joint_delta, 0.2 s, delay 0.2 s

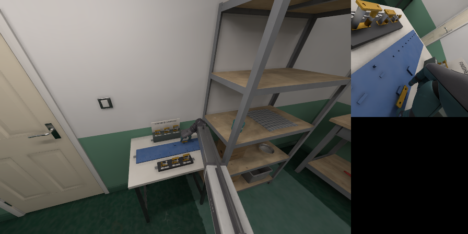R joints -4 87 301 40 -84 -113, 831 168 38, 25 8 -96, -30 95 0, 33, tips 15 12 122, 15 83 123, 6 36 87, -9 31 78, -18 32 70. Torso joints 581. Base. Camera 44 179 783, 84 8 -54, 9 -100 0

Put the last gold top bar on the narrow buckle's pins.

R500491500501507494501t500500500i500500500m500500500r499500500l500500500
